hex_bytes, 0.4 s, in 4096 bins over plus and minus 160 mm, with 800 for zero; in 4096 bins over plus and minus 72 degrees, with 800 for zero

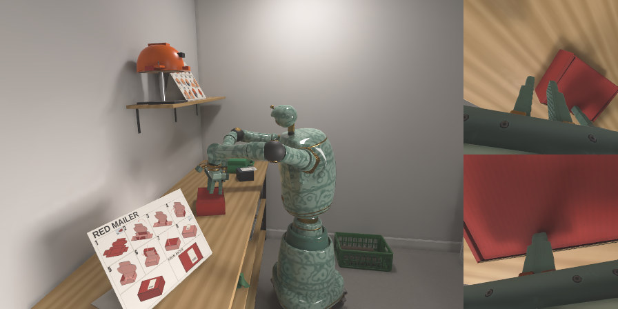R -83 581 1528, -10 99 -10, -6 9 99, 0. L -121 487 1322, -19 96 20, -38 -26 89, 20. Base. Camera 668, -1 23 97, 100 3 0

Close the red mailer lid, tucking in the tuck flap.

7A58F4624809804801DD1800800800800800800D06800800800
